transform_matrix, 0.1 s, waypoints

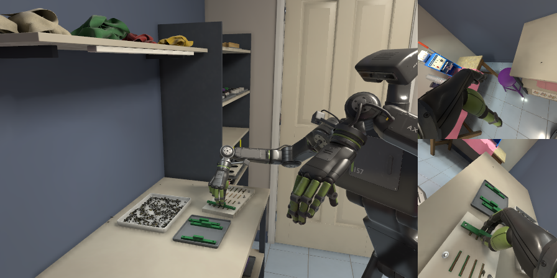R 300 -562 49, 0 1 -100, 79 61 1, 7, tips 15 36 124, 24 58 125, 7 58 125, -10 42 56, -22 42 51. L 489 133 362, 0 0 -100, -100 0 0, 96, tips 15 12 123, 21 -106 124, 4 -106 125, -13 -107 122, -28 -104 102. Base. Camera 970 567 662, -46 -85 -24, -88 48 -1
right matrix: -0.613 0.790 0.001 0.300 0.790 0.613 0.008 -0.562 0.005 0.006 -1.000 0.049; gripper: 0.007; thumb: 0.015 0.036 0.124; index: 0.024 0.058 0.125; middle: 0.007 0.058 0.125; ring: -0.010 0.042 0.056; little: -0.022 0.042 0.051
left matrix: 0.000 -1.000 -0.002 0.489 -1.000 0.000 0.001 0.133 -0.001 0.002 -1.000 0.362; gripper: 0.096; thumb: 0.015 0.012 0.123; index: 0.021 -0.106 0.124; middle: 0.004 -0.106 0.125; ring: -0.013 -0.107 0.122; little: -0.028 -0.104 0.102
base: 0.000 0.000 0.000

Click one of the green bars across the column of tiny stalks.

right matrix: -0.613 0.790 0.000 0.301 0.790 0.613 0.009 -0.562 0.007 0.006 -1.000 0.048; gripper: 0.000; thumb: 0.017 0.050 0.119; index: 0.023 0.051 0.123; middle: 0.005 0.052 0.122; ring: -0.010 0.041 0.057
left matrix: 0.000 -1.000 -0.001 0.489 -1.000 0.000 0.000 0.133 0.000 0.001 -1.000 0.362
